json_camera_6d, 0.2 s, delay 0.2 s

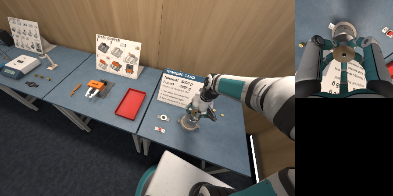R 280 86 682, 0 59 81, -73 -55 40, 48, tips 0 -31 146, 30 -10 145, 19 26 146, -19 26 146, -30 -9 146. Base. Camera 750, 0 -60 -80
{"arm": {"position": [0.280, 0.086, 0.682], "rotation": [-0.684, 0.591, -0.428, -0.729, -0.552, 0.405], "gripper": 0.048, "thumb": [0.000, -0.031, 0.146], "index": [0.030, -0.010, 0.145], "middle": [0.019, 0.026, 0.146], "ring": [-0.019, 0.026, 0.146], "little": [-0.030, -0.009, 0.146]}, "base": [0.000, 0.000, 0.000]}

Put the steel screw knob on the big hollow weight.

{"arm": {"position": [0.280, 0.086, 0.682], "rotation": [-1.000, -0.009, 0.018, 0.018, -0.804, 0.595], "gripper": 0.033, "thumb": [0.000, -0.017, 0.140], "index": [0.011, -0.004, 0.137], "middle": [0.005, 0.010, 0.136], "ring": [-0.005, 0.010, 0.137], "little": [-0.010, -0.003, 0.136]}, "base": [0.000, 0.000, 0.000]}
